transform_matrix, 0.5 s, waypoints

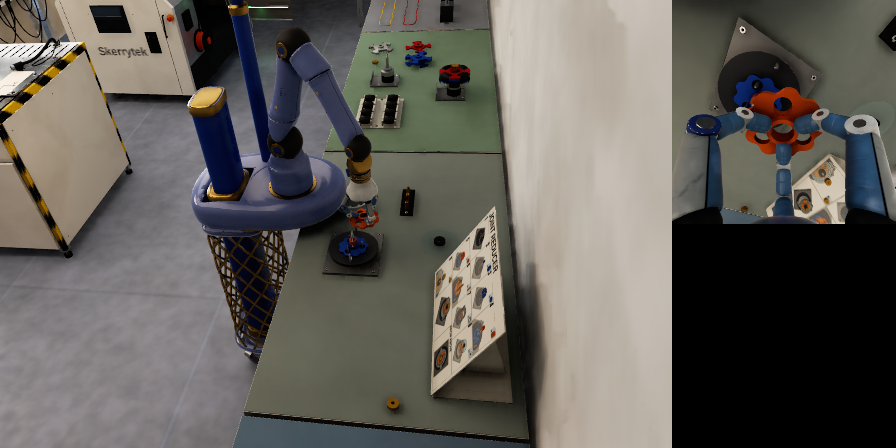R 320 -162 131, 1 0 -100, 100 2 1, 27, tips 0 -24 132, 18 10 131, -18 10 131. Base. Camera 550 -1479 1249, -18 74 -65, 98 16 -9
matrix: -0.019 1.000 0.012 0.320 1.000 0.019 -0.001 -0.162 -0.002 0.012 -1.000 0.131; gripper: 0.027; thumb: 0.000 -0.024 0.132; index: 0.018 0.010 0.131; middle: -0.018 0.010 0.131
base: 0.000 0.000 0.000

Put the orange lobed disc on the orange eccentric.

matrix: -0.001 1.000 0.001 0.283 1.000 0.001 -0.006 -0.183 -0.006 0.001 -1.000 0.109; gripper: 0.013; thumb: 0.000 -0.015 0.127; index: 0.006 0.004 0.124; middle: -0.007 0.004 0.124
